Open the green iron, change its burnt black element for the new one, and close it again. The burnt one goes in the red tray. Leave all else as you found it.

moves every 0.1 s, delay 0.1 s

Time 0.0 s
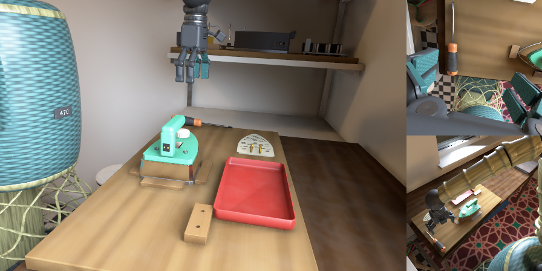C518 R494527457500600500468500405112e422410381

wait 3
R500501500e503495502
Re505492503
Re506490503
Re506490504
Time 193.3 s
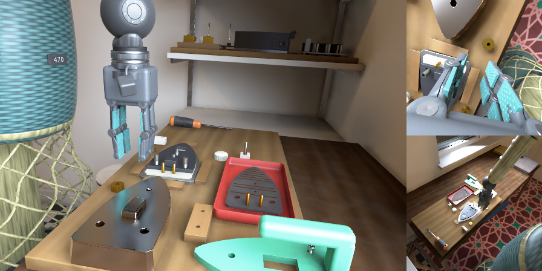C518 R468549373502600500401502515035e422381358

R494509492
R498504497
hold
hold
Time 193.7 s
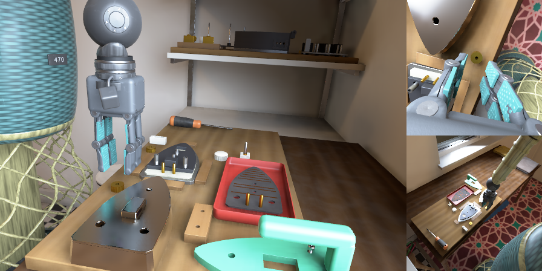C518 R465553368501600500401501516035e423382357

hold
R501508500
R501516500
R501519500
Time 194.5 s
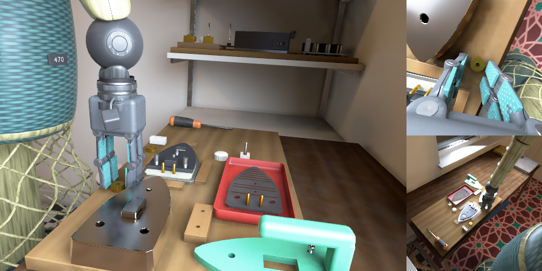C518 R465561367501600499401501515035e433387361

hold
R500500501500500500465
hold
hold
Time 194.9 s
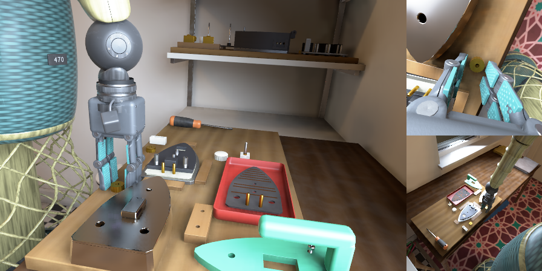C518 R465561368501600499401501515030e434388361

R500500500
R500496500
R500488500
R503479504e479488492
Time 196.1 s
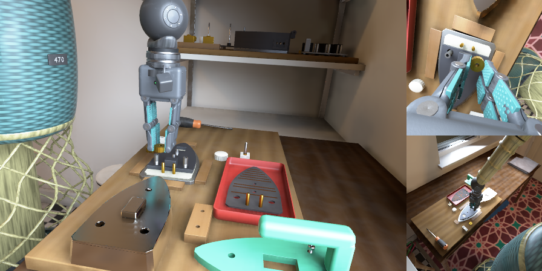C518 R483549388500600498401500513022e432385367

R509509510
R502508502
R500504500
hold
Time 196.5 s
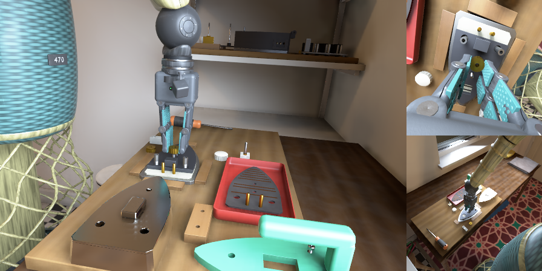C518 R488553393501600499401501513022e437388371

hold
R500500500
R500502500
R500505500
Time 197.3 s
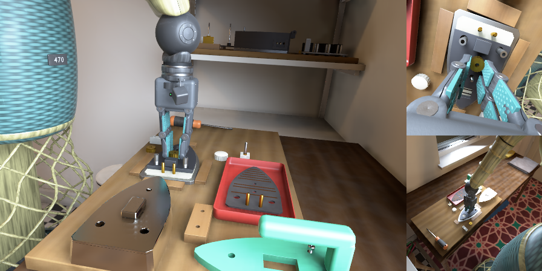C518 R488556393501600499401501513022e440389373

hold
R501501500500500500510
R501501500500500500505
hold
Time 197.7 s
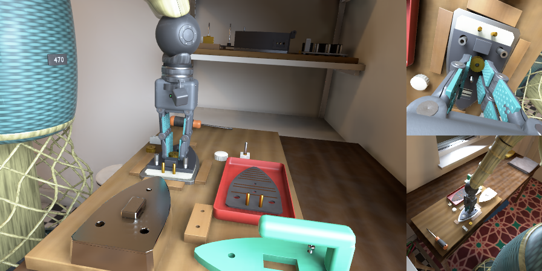C518 R488556393501600499401501513028e440390373

hold
R499500504
R498501510
R497502506
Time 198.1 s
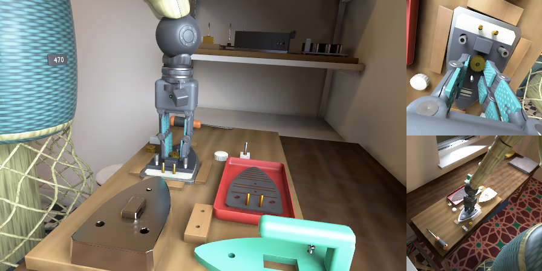C518 R488556394501600499401501513027e440390373

R497501491
R499500484
R503500489e500503487
R506500503
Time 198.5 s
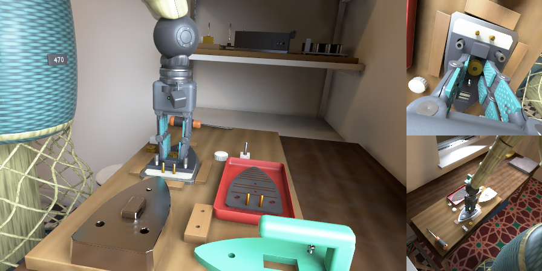C518 R487557391501600499401501512027e440390373

R506500516
R502499518
R497499510
R495500497
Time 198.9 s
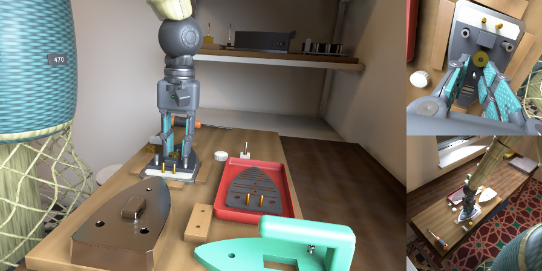C518 R488557397500600499401501512027e442390375

R495500485
R499500483
R503500491
R506500503e503503498
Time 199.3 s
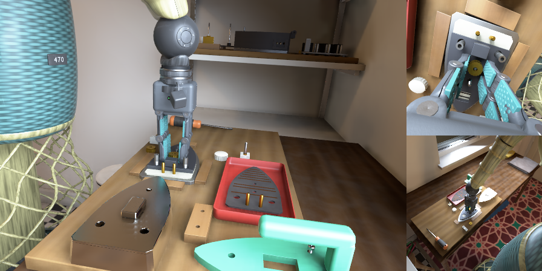C518 R487557392501600499401501512027e440390372

R505500515e505502508
R502499518e503500513
R498499512
R495500498
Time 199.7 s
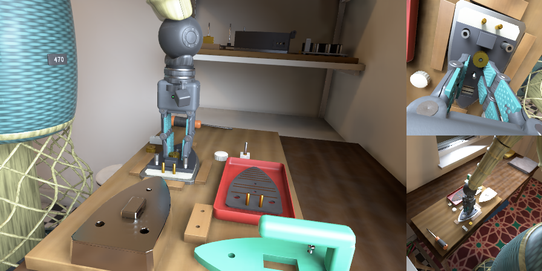C518 R488557397500600499401501513027e442390374

R495500485
R498500483
R503500491
R506500503
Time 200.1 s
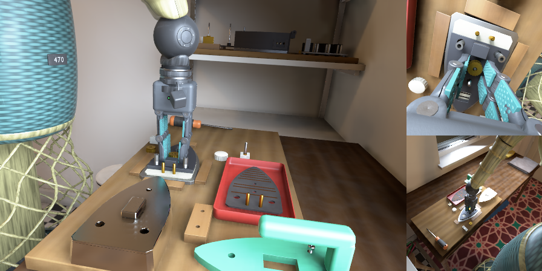C518 R487557391501600499401501513027e440390372

R505500515
R502500518
R498499511
R494500498
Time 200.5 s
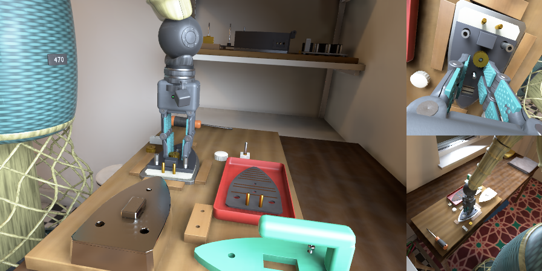C518 R488557397501600499401501512027e442390375

R494500485e496500486
R499500483
R504500490
R506500503
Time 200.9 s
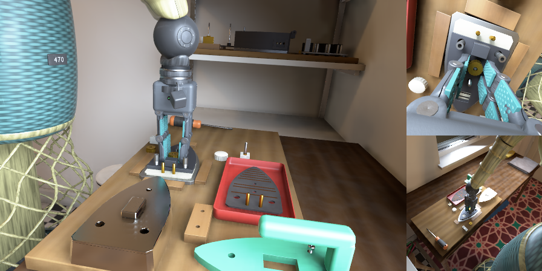C518 R487557391501600500401501512027e440390372

R505499516
R502499518
R498499511
R495500498
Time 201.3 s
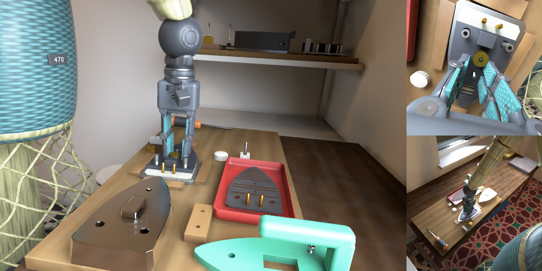C518 R488557397500600499401501512027e442390375

R495500485
R498500483
R503500490
R506500503e503503497
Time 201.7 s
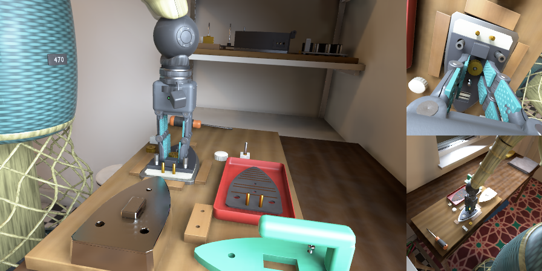C518 R487557392501600499401501513027e440390372

R505500516
R504500518
hold
R502499503
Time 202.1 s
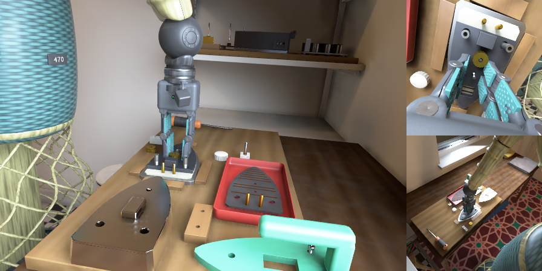C518 R489557396500600499401500513027e442390374

hold
hold
R498499501500500500500
R494499499
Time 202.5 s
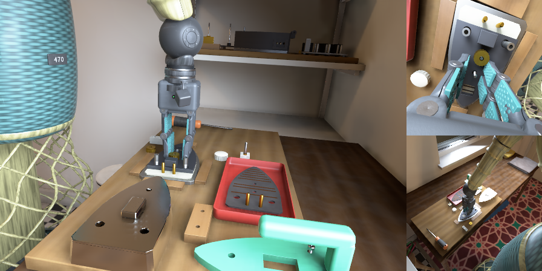C518 R489557397500600499401500513027e442390375

R494499491
R497500483
R501500486
R505500496
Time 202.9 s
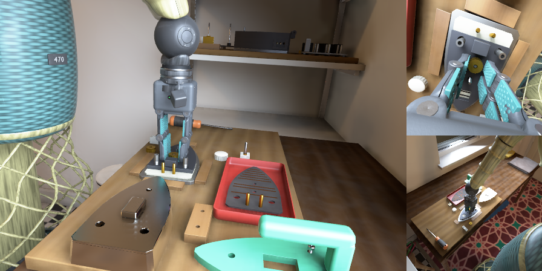C518 R487557392500600499401500513027e441390373

R506500510
R503500518
R500500515e502499510
R496500505
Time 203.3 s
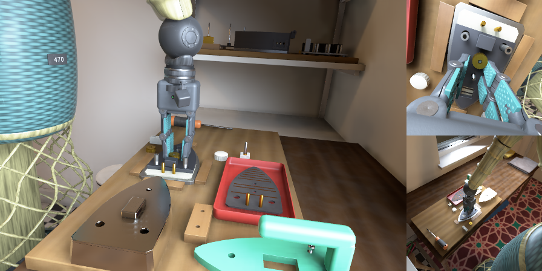C518 R488557396500600499401500513027e442390374

R494500491
R496499482
R501499486
R505500496
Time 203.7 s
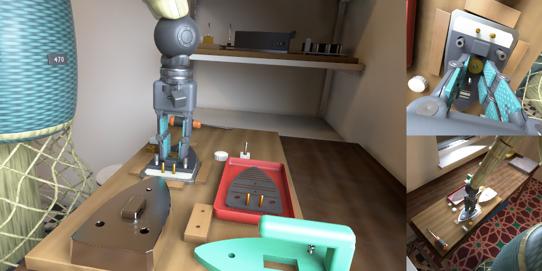C518 R487557393501600499401501513027e440390372

R506500510
R504500518
R500500515
R495500505
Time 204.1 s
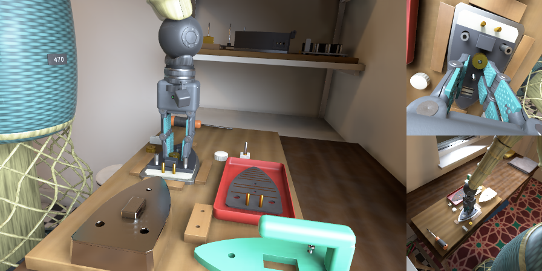C518 R489557396500600499401500513027e442390374

R494500491e496499492
R496499482e495500483
R501500486e497501486
R505500496
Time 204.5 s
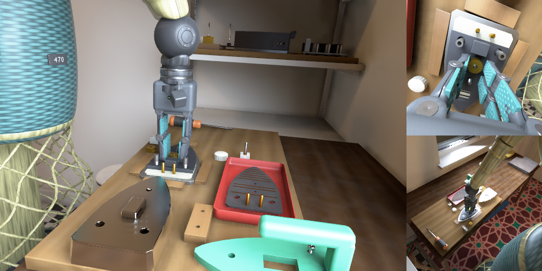C518 R487557392500600499401500513027e440390372

R506500510
R504499518
R499499515
R495500505
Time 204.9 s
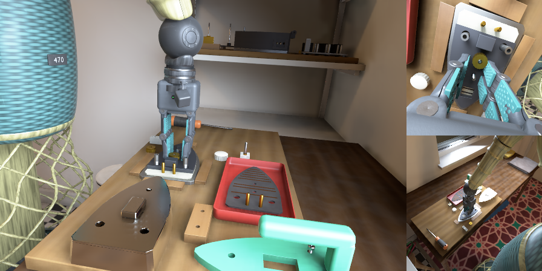C518 R489557396500600499401500513027e441391374

R494500491
R497500482
R501500486
R505500496
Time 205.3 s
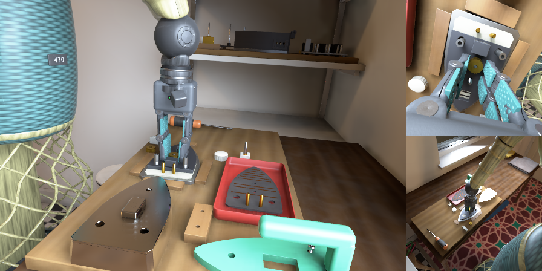C518 R487557393501600499401501513027e440390373

R506500509e504502503
R503500518e504501511
R499500515e502499512
R495499505
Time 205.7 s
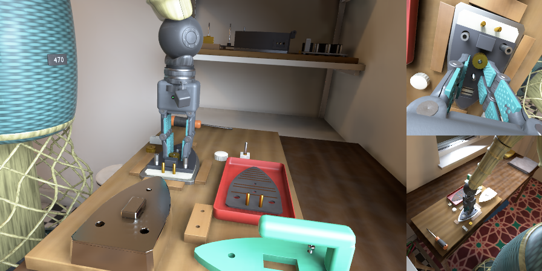C518 R488557396500600499401500513027e441391374

R495499491
R497500482
R501500485
R505500496
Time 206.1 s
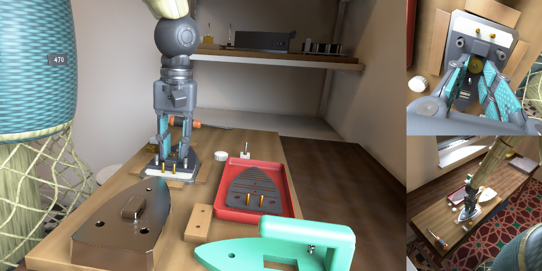C518 R487557392500600499401501513027e440390372

R505500510
R504500519
R500500515
R495500505
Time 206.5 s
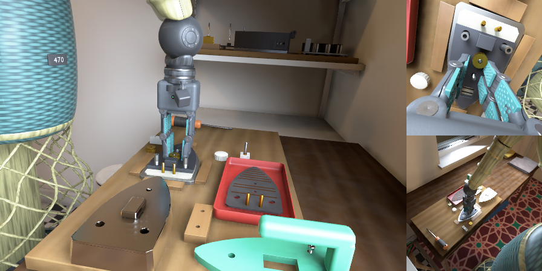C518 R489557396500600499401500513027e441390374

R494500491e496499491
R496500482e496500483
R501500485e498501486
R505500496e501502495
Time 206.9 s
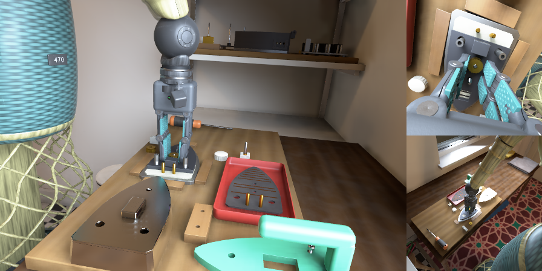C518 R487557392501600499401501513027e440390372

R506499510e504502506
R504499518e504500514
R503500514e503500511
R502500506
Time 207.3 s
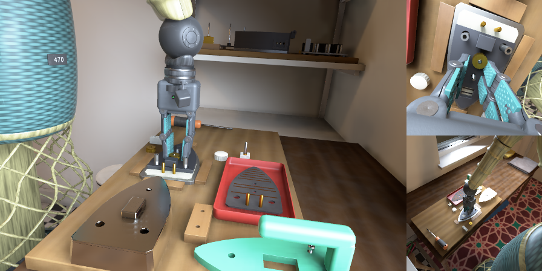C518 R489557396500600499401500513027e442391373

hold
hold
R497500500
R494500499
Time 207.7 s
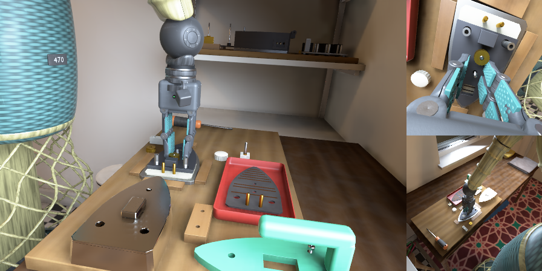C518 R489557397500600499401500513027e442391374

R494499491
R497499483
R501500486
R505500496
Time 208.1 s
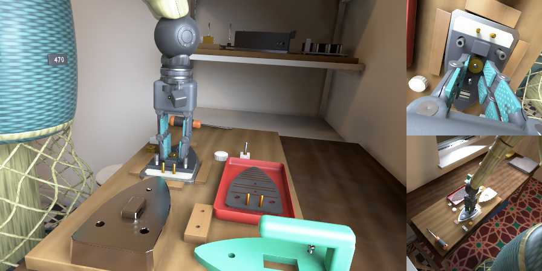C518 R487557393501600499401501513027e440390372

R506500510
R504500518
R500500515
R496500505
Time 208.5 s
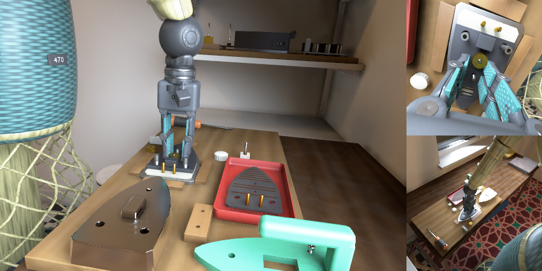C518 R489557396500600499401500513027e442391374

R494500491e496498491
R496499482e495500483
R501500486e498501487
R505500496e501502495
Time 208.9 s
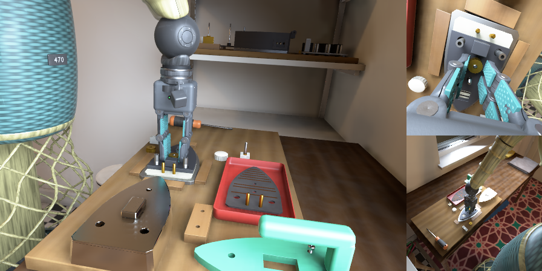C518 R487557392500600499401500513027e440390372

R506500510e504502506
R504500519e504500514
R500499515
R496499505
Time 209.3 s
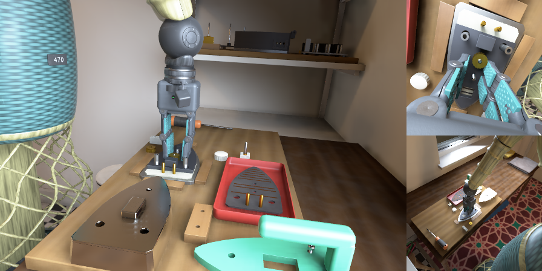C518 R489557396500600499401500513027e442391373

R494500491
R496500482
R501500486
R505500496
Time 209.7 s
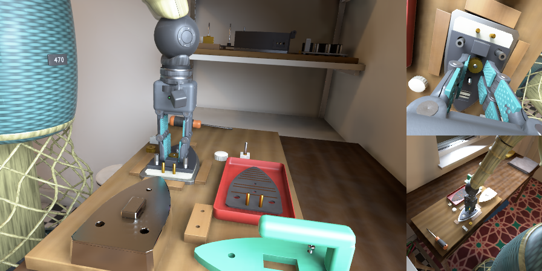C518 R487557392501600499401501513027e440390372

R506500510
R504500518
R500500515
R496499505e499498503
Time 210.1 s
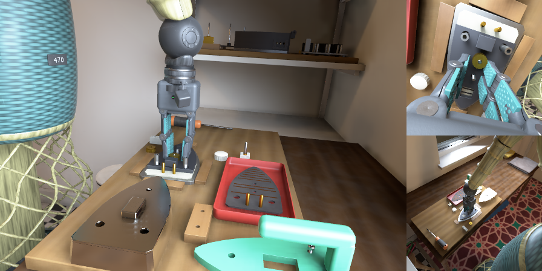C518 R489557396500600499401500513027e441391374

R494500491e497498491
R496500482e496500485
R501500486
R505500497
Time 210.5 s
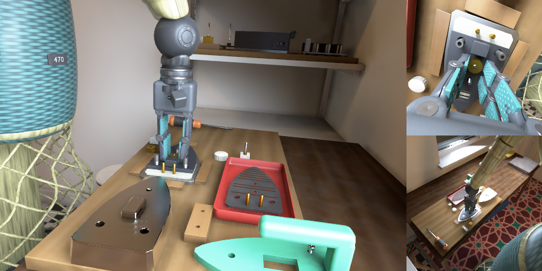C518 R487557392500600499401501513027e440390372

R506500510
R504500518
R500499515
R495500505
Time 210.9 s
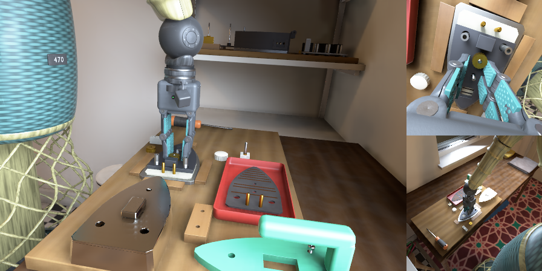C518 R489557396500600499401500513027e442391374

R494500491
R497500482
R501500486e498502485
R505500496
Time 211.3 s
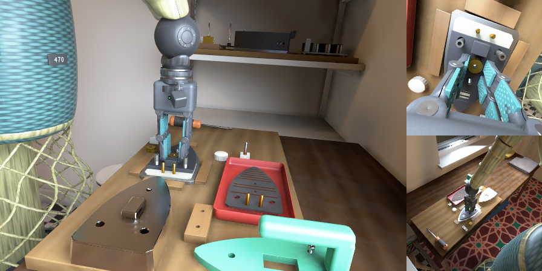C518 R487557392500600499401500513027e441390373

R506500510
R504499519
R500499515
R495500504
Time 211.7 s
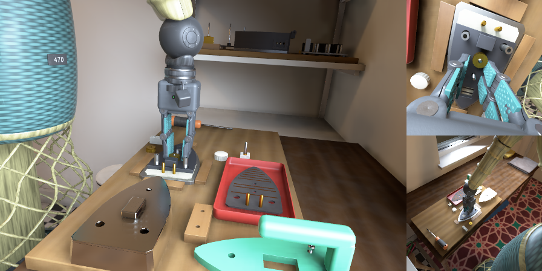C518 R489557396500600499401500513027e442391374

R494500491
R496500482
R501500486
R505500496e501503492
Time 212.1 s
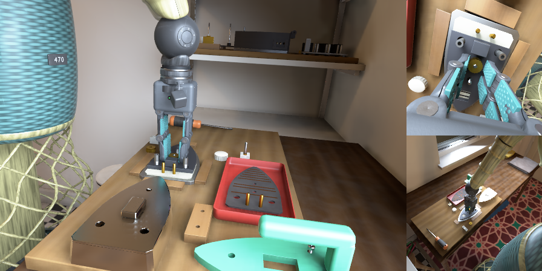C518 R487557392500600499401501513027e441390373

R506500510e503502503
R504500518e504501513
R503499515e503500512
hold
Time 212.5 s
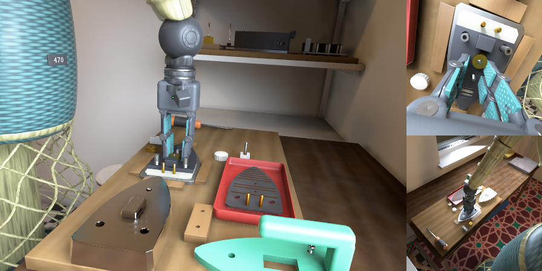C518 R489557396500600499401500513027e441391373

R501500501
hold
hold
R497500501
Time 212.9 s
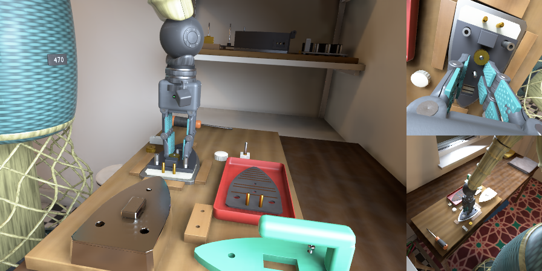C518 R489557397500600499401500513027e442391374

R494500499
R494500491
R497499483
R501500485
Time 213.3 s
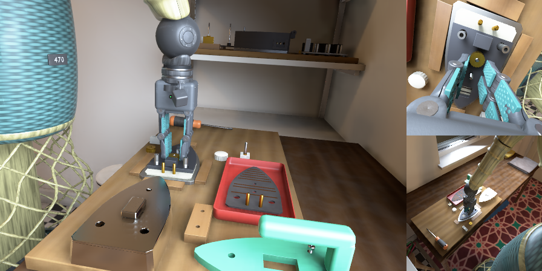C518 R487557395501600499401501513027e441390374

R505500495
R506500510
R504500519
R500500516e502499511
